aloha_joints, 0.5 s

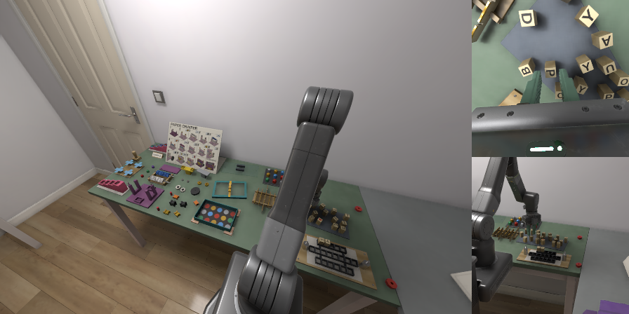R joints 9 45 100 0 34 122, 479 -131 63, 0 0 -100, 76 -65 0, 27. Torso joints 475. Base. Camera -86 29 751, 75 27 -60, 34 -94 0
[0.154, 0.792, 1.752, -0.001, 0.594, 2.126, 0.24, 0.475, 0.000, 0.000, 0.000]

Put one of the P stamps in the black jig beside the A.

[0.155, 0.841, 1.753, -0.001, 0.545, 2.125, 0.24, 0.475, 0.000, 0.000, 0.000]
